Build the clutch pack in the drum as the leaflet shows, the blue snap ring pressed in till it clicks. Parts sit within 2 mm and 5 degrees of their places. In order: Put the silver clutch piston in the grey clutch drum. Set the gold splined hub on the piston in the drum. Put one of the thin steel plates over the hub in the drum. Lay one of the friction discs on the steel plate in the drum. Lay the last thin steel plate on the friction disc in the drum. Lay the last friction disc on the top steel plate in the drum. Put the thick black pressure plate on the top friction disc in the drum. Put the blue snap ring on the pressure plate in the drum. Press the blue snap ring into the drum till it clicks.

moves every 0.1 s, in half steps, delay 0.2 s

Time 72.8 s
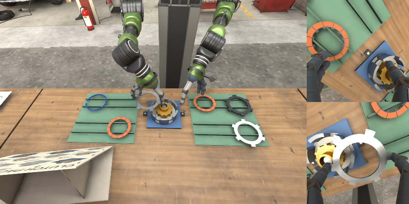C552 R493627355500600500405500532126t500434646i512573645m488591638e473567448 L542628358495595471427476436119t500569646i512432647m488432646e593564462

R564528480 L573508524504458516500
R535524489 L561508519503464514500
L545506516501472511500
L529504511
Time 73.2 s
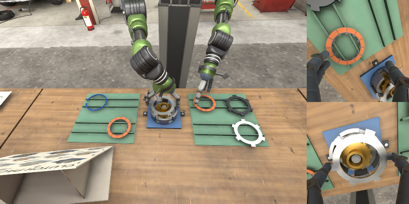C552 R508630350500600500402500519126t500434646i512573645m488591638e477565439 L554629362493596472446472420119t500569646i512432647m488432646e592561472

L514500508499492503500
hold
hold
L501500502
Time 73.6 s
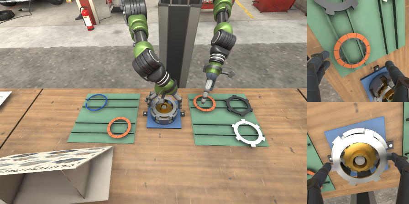C552 R509631349500600500402500518126t500434646i512573645m488591638e477565437 L559630363492595471455471415119t500569646i512432647m488432646e590560476

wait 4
R499498503
hold
hold
R498502501 L502504499505504497500
R497508502499498498500 L503510496513508495500
R497518502 L503518494521512493500
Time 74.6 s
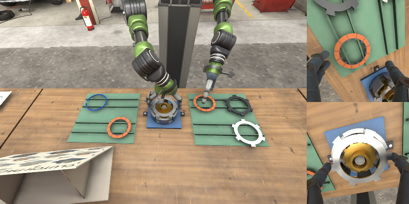C552 R509631349500600500402501518126t500434646i512573645m488591638e477565437 L559630363492595471455471415119t500569646i512432647m488432646e590560476

R498526501 L504524491526516490500
R498532501 L504528491530520488500
R501532502 L504528491530520488500
R499532503 L503524494528520489500
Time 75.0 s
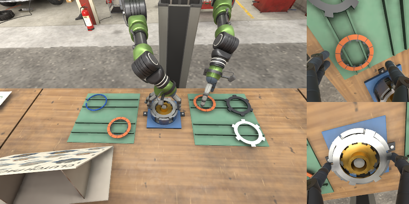C552 R508635349501600499402501518126t500434646i512573645m488591638e477565437 L559633362494598482449482416119t500569646i512432647m488432646e588562471

R501530502500500500500 L503522494525516491500
R499522503 L503524496
R499512503 L502528499
L501532502503502498500
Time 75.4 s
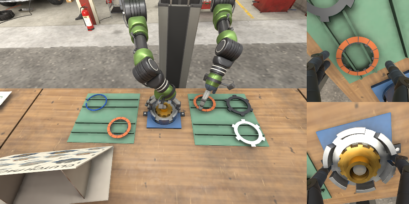C552 R509640349501600500402501517126t500434646i512573645m488591638e477564436 L560637361499600498440498420119t500569646i512432647m488432646e585565461

L500530500
L500522500
hold
hold
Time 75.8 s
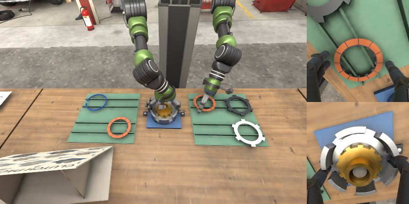C552 R509641349501600499402501517126t500434646i512573645m488591638e477564436 L560642361500600500439501421119t500569646i512432647m488432646e584566458

hold
L499500503
hold
Rt500509502i500486504m500503499 Lt500492500i500509500m500509500
Rt500501500i500500501m500501500 L499500503498500501500t500489500i500512500m500512500
Rt500499500i500501500m500501499 L499500503t500489500i500511500m500511500
Rt500497500i500502500m500499500 Lt500500501i500500501m500500501
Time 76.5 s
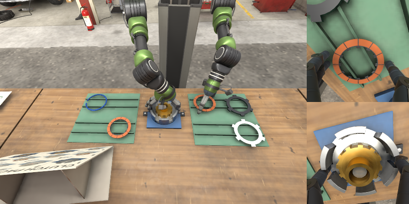C552 R508641349501600500402501517126t500434646i512573645m488592637e477564436 L560644361500600500438501421116t500567646i512434647m488434647e584566457

Rt500496500i500502500 Lt500495502i500501501m500504502
Rt500489498i500508497m500503498 Lt500490502i500505502m500508502
Rt500483493i500508496m500506495 Lt500489502i500507502m500509502
Rt500483492i500505497m500508494 Lt500489501i500509501m500511501
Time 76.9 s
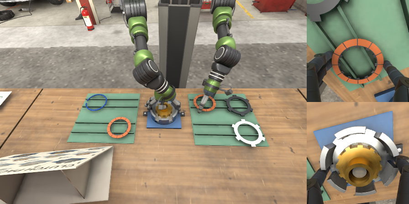C552 R508641349501600500402501517126t500431646i512577644m488592637e477564436 L560644361500600500438500421105t500562646i512440647m488439647e584566458

Rt500492496m500506495
Rt500499500m500502498 Lm500512501
Rt500503501m500497501 Lt500489501m500511501
Rm500495502
